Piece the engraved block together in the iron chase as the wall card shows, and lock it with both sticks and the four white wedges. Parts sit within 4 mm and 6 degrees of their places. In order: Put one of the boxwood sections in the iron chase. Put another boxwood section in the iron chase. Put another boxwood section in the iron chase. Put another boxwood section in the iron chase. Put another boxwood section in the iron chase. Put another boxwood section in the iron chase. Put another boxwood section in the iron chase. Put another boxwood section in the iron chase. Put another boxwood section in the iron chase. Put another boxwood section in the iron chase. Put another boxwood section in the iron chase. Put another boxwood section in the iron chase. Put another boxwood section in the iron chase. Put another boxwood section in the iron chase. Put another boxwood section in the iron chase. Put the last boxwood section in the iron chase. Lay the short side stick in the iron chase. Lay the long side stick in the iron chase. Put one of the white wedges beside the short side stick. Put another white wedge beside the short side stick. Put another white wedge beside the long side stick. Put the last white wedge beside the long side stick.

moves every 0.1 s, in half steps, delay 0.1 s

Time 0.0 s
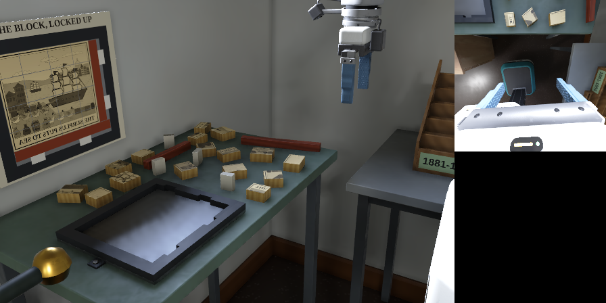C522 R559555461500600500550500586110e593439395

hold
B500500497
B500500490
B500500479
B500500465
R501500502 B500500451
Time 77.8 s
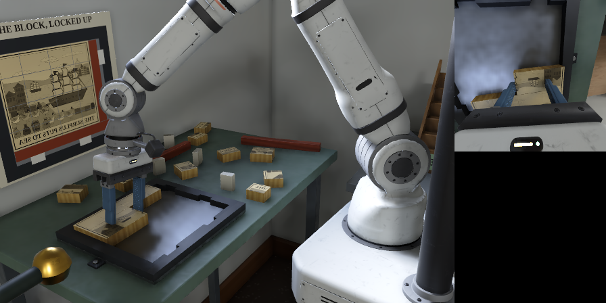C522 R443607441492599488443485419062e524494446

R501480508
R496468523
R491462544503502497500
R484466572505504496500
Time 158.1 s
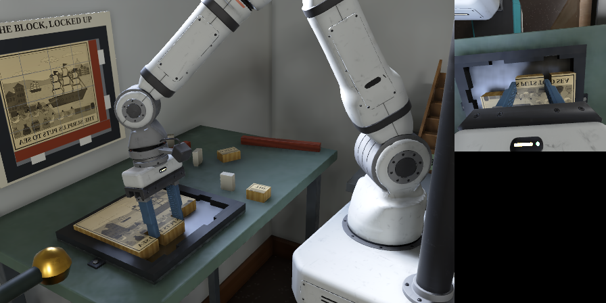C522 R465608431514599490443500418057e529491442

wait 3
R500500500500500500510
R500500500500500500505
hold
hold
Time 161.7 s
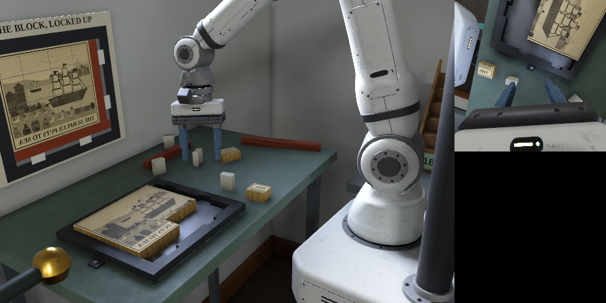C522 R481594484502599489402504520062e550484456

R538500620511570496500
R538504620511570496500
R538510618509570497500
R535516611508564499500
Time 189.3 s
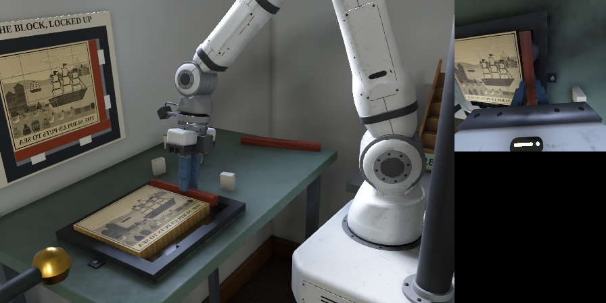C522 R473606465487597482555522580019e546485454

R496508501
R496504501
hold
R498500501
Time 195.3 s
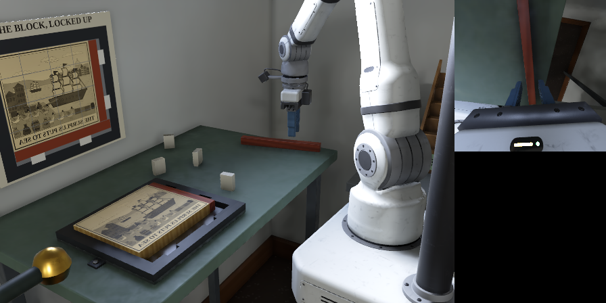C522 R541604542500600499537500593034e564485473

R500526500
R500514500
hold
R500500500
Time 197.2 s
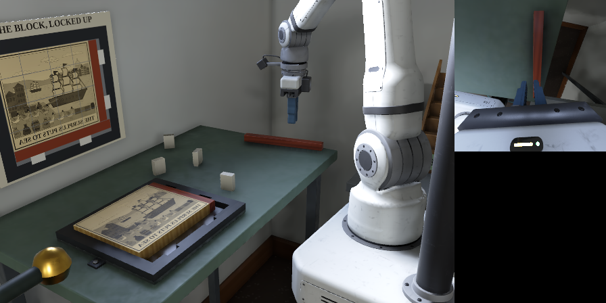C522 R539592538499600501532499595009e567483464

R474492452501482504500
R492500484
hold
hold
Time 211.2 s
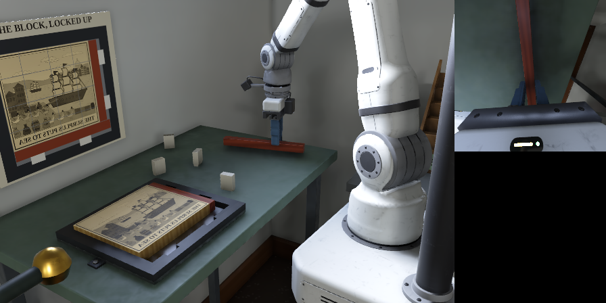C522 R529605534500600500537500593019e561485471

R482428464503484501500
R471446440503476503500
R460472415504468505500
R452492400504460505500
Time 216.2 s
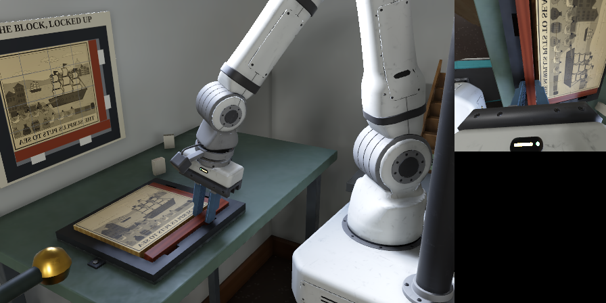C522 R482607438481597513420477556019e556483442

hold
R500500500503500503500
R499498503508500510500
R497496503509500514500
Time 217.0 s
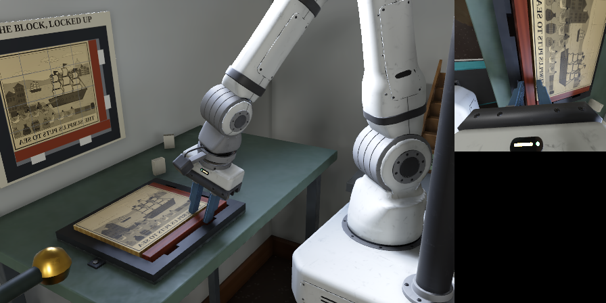C522 R480607439475595518422469554025e557482442

R497500503
R497500503
hold
hold
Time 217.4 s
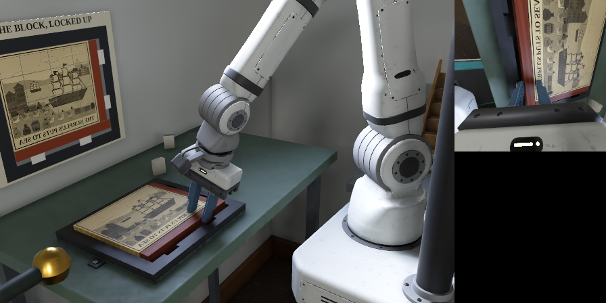C522 R479607440475595518422469554026e556483442

R502496499500500500518
R504494499
R504486499
R503478503
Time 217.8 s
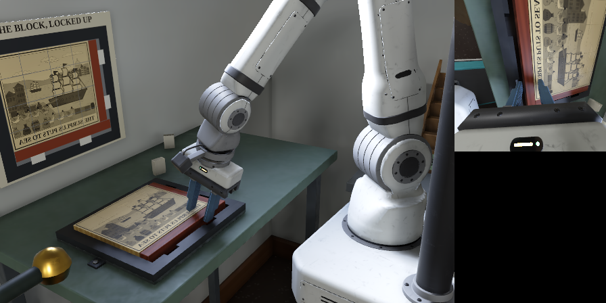C522 R480606440475595518422469554037e557482442

R507468519499498496500
R513460536495496493500
R520464561493494488500
R528474581492494484500
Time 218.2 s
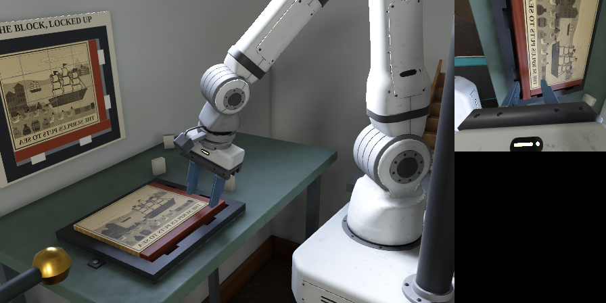C522 R482599445478596515420473553044e564481444

R532488593491492482500
R534496598489490481500
R534500598489490481500
R532502593491492482500
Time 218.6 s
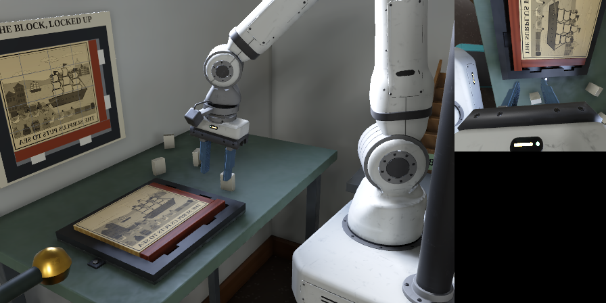C522 R489596465490599506414489549044e568481446

R527504573493494486500
R520506554494494489500
R510504533
R503502514
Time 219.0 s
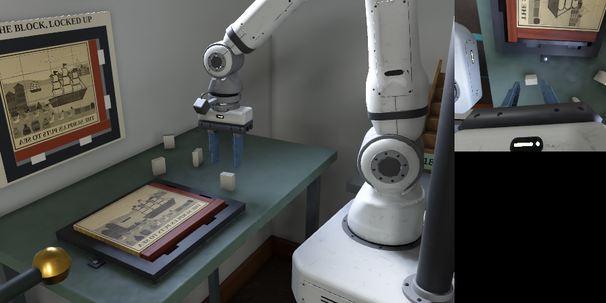C522 R494597480499600499411499546044e563482450

R501502504501500497500
R503504501
hold
hold
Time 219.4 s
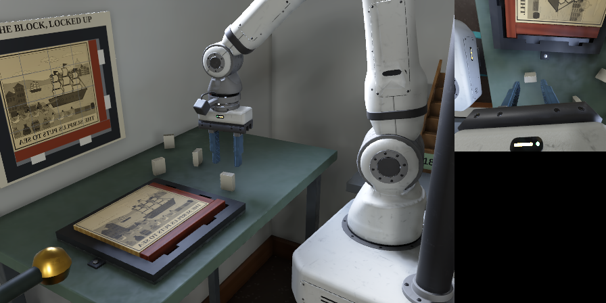C522 R494598481500600500411500545044e562482451

R499500498
hold
hold
hold
R500512500
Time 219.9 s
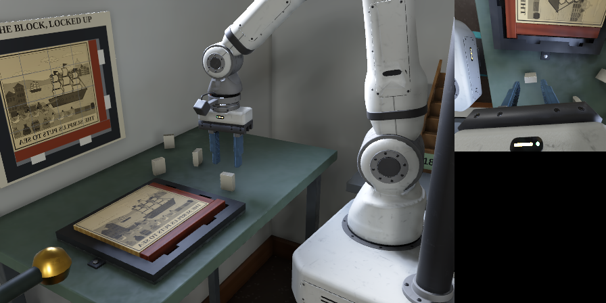C522 R494598481500600500411500545044e562482451

R499524503
R499530503
R498530501
R500526500
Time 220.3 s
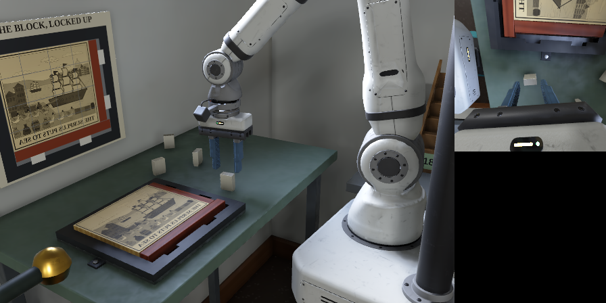C522 R494602481500600500411500546044e559482452

R500522500
R500512500
hold
hold
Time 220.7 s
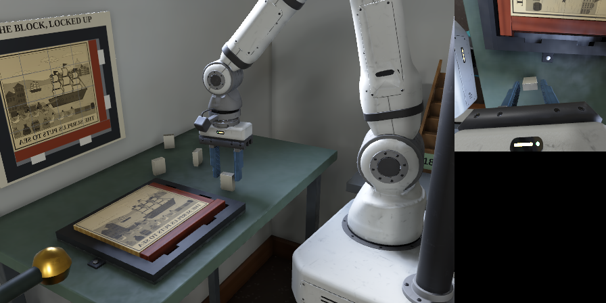C522 R494607481500600500411500546044e555483454

R500500500501500502477
hold
hold
hold
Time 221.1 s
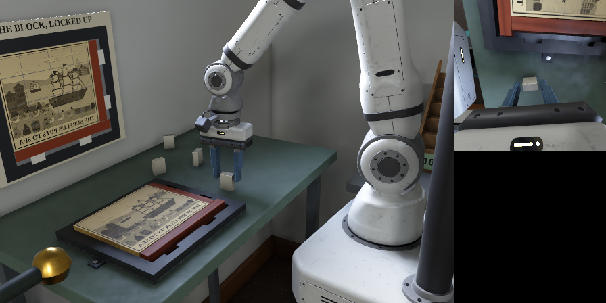C522 R494607481499600500411499546038e556483453

hold
hold
R500496500
R500482500
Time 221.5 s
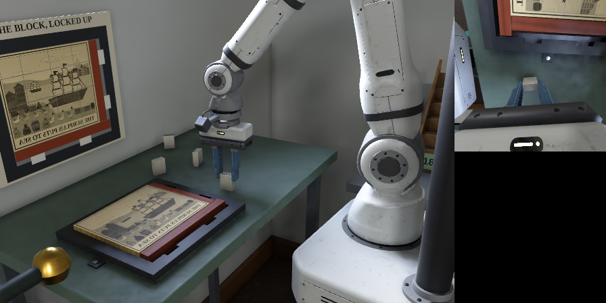C522 R494607481499600500411499546029e556483453

R500466500
R499450496499502498500
R491440488499502496500
R479444474495506491500
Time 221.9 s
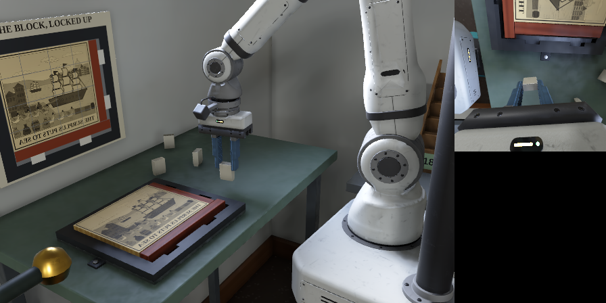C522 R494598480500600500411500546029e560482451

R469460458491510488500
R456486444490512485500
R451506437489512483500
R458520445490510485500
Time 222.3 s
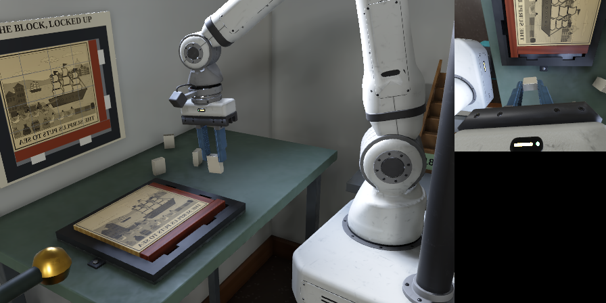C522 R486592470509599494415511552029e558482451

R469522458491508488500
R483518477495506493500
R492514490
R499508496
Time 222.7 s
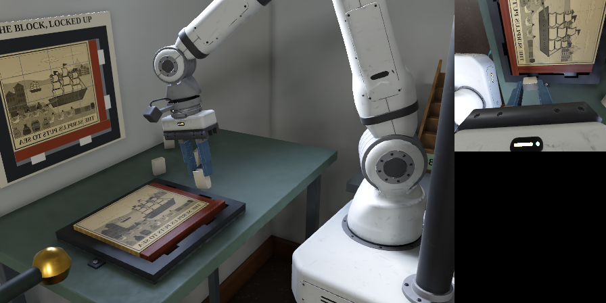C522 R480596463517598489420520556029e546485452

R500504500
hold
hold
hold
R500508500
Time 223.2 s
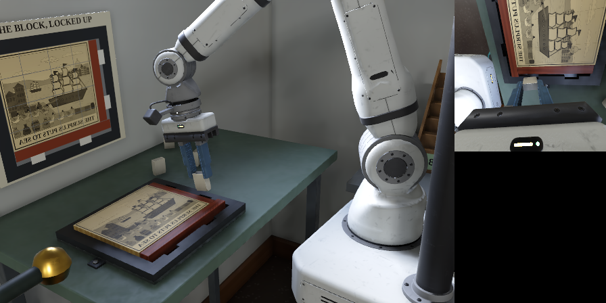C522 R480597463516598489420520556029e545485452

R501516502497500499500
R501518502
R499514503500500500500
R500510500
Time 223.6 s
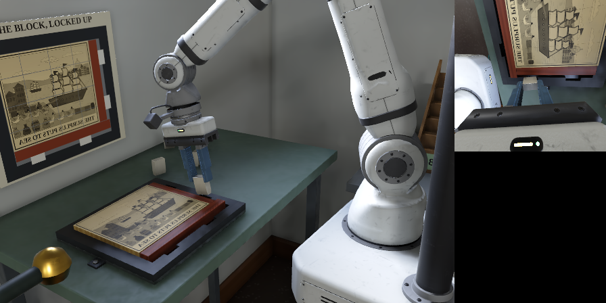C522 R480600463517598487420521556029e543486453

R500508500
R498508501
R498506501501500502500
R500506500506500511500
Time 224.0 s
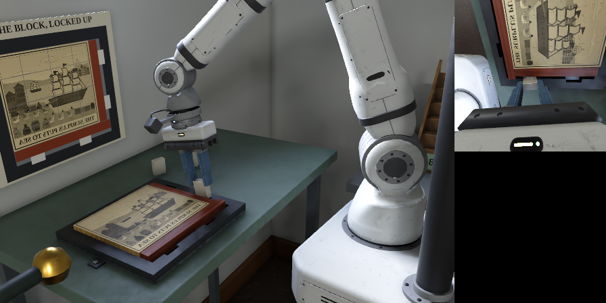C522 R480602463517598488420521556029e542487453

R504508499513500519500
R505510496514500520500
R505512496513500519500
R504510499509500512500
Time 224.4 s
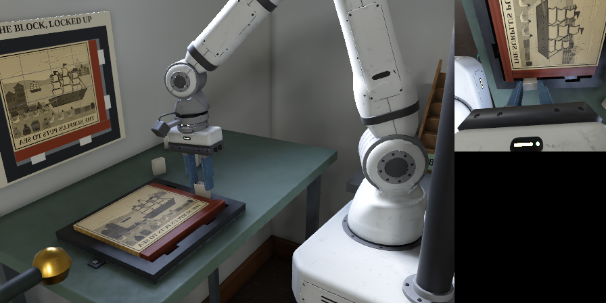C522 R480604463506600495418508557029e547485451

R502508499505500507500
hold
hold
hold
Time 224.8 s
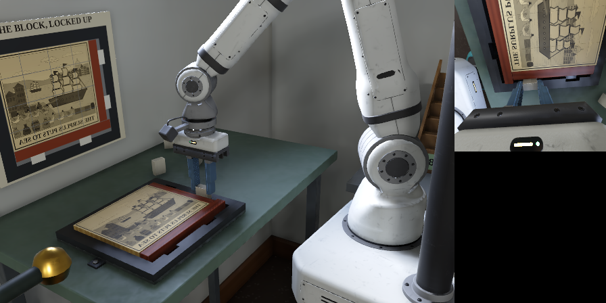C522 R481605462500600500418500557029e550484450

R500500500
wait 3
R500500500500500500510
R500500500500500500509
hold
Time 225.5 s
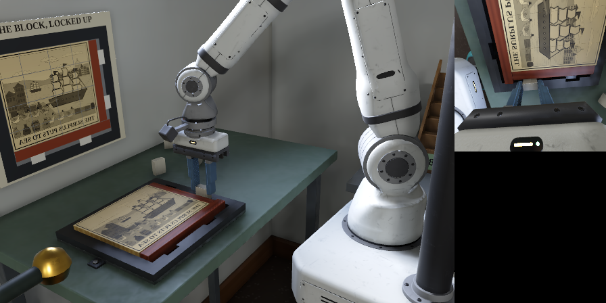C522 R481605462500600500418500557035e550484450

hold
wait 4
R500492500500500500506
R501484502
R500472511500506500500
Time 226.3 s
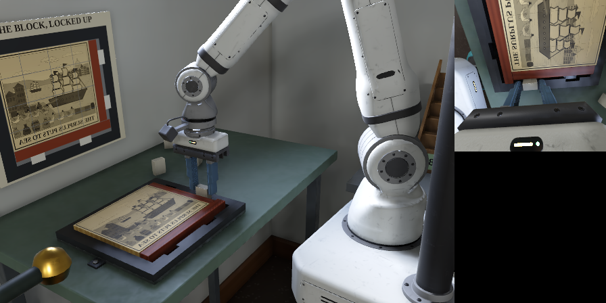C522 R481604462500600500418500557038e550484450

R496466525500516500500
R494468551500534500500
R493476577500550500500
R490486600500566500500
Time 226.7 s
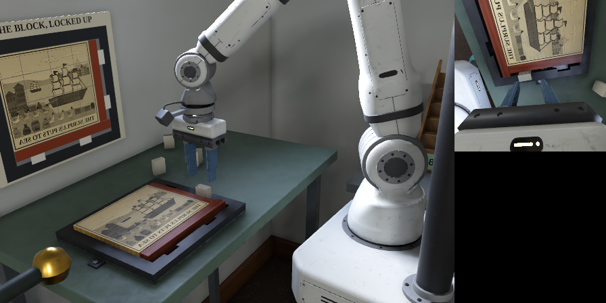C522 R480598468500600500426500567044e553483450

R487494614500576500500
R485500621502580499500
R486502623502580499500
R488502617502578499500
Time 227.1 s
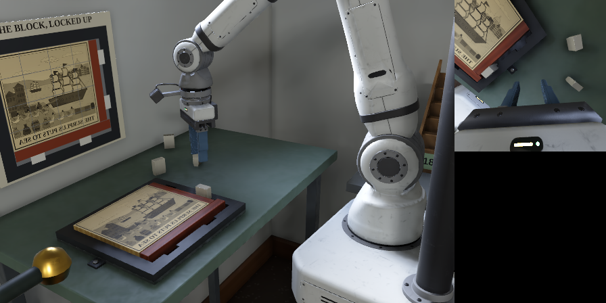C522 R478596492499600499471500596044e548485458

R488504611500572500500
R489504590502558499500
R492504565502542499500
R496502536502524499500
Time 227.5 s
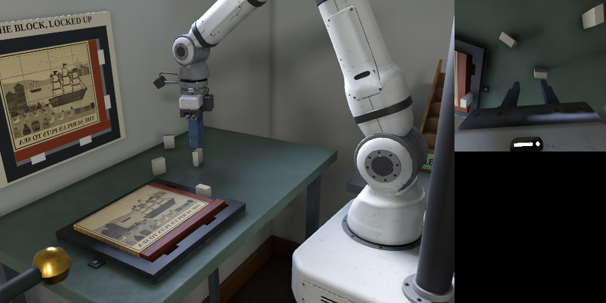C522 R475597515500600499522501597044e541489469

R499502515500510500500
R499502503
R500502500
hold
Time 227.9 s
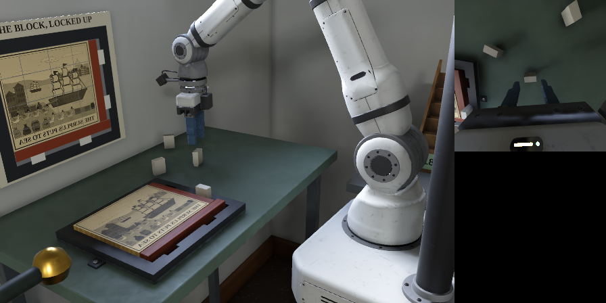C522 R475597520500600500533500594044e539491471

hold
hold
R500512500
R502526499
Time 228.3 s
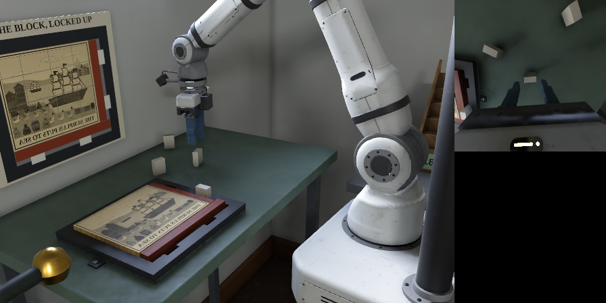C522 R475598520500600500533500594044e539491471

R502532499500502500500
R500532500
R500528500
R500522500
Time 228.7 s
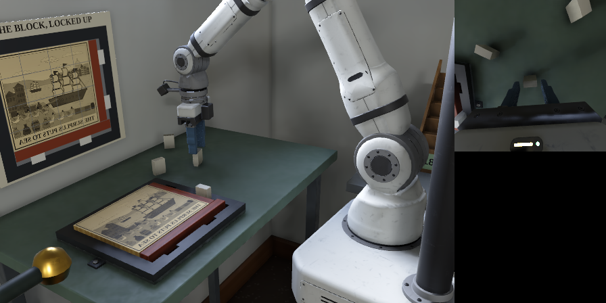C522 R475605520500600500534500594044e537492473

R500512500
hold
hold
hold
R500498500500500500476
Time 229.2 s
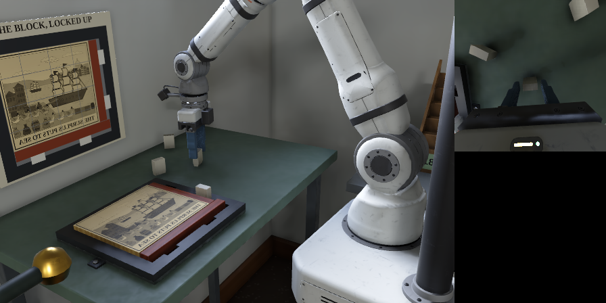C522 R475607520500600500534500594044e535493474

hold
hold
hold
hold
hold
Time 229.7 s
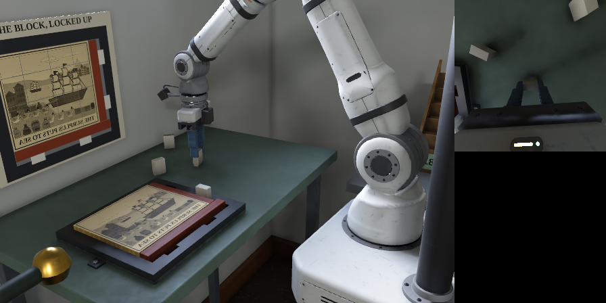C522 R475607520500600500534500594029e535493474

R500490500
R500474500
R500454496501498502500
R499438492503492501500
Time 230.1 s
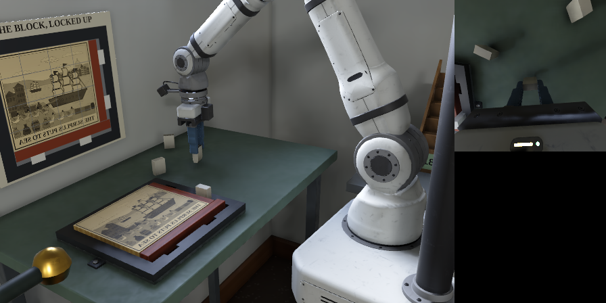C522 R475603520500600500534500594029e536492473

R493434477503480501500
R488446457503464503500
R480466435507446506500
R476486417509430507500
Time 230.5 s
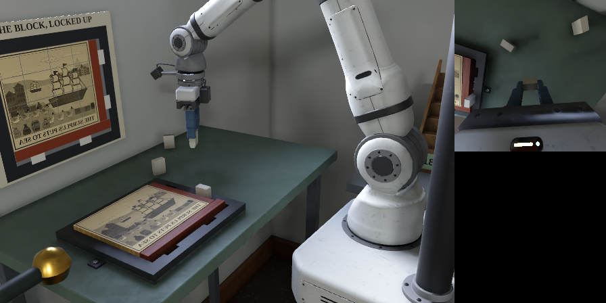C522 R473591513497600502514498599029e542488467

R473498405511420507500
R472502402513418506500
R471508404513418506500
R472516408514420503500
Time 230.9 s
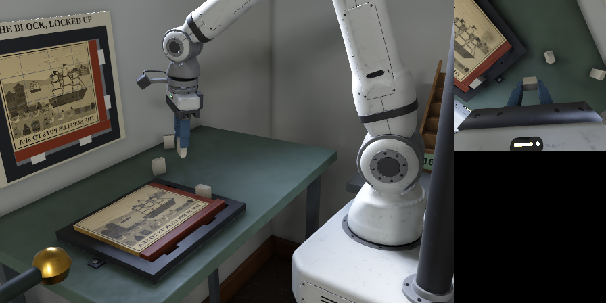C522 R467590493490599508457488590029e547485457

R477522421514432503500
R481522437511448502500
R487520460507466502500
R495518481504484500500
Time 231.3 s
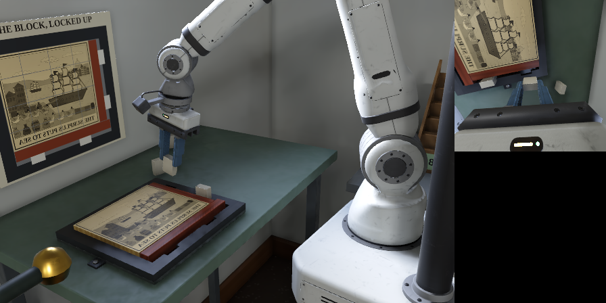C522 R462595477484598512422480560029e547485452

R500512494
hold
R500502500500500500500
hold
